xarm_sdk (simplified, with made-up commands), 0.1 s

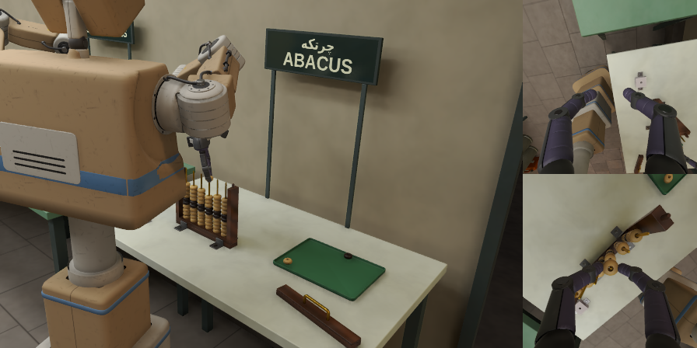R 434 -86 211, 8 -19 -98, -92 -40 0, 20, tips 0 -18 146, 0 19 147. L 359 329 284, 0 0 -100, 89 -45 0, 39, tips 0 28 146, 0 -28 147. Base. Camera -742 -667 712, 88 31 -35, 34 -94 4
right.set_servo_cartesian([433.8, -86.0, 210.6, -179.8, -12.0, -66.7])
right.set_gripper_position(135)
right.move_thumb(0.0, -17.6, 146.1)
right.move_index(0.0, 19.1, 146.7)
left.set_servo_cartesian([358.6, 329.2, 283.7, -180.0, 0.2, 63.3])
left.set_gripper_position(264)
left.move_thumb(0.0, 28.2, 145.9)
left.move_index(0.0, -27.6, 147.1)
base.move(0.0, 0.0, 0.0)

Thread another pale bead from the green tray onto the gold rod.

right.set_servo_cartesian([433.8, -86.1, 180.1, -179.7, -12.0, -66.7])
right.set_gripper_position(35)
right.move_thumb(0.0, -14.3, 144.8)
right.move_index(0.0, 13.5, 145.2)
left.set_servo_cartesian([358.7, 329.2, 283.6, -179.9, 0.1, 63.3])
left.move_thumb(0.0, 27.5, 146.0)
left.move_index(0.0, -27.7, 147.0)
